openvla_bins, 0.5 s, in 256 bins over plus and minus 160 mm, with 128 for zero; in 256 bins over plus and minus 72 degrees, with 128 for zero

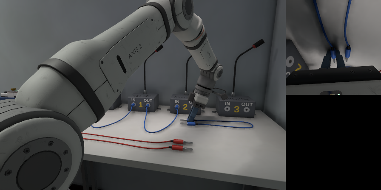R 210 106 760, -31 91 27, -19 22 -96, 14. Camera 288, -3 -98 -22

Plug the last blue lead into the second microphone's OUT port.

128 105 123 128 128 128 0
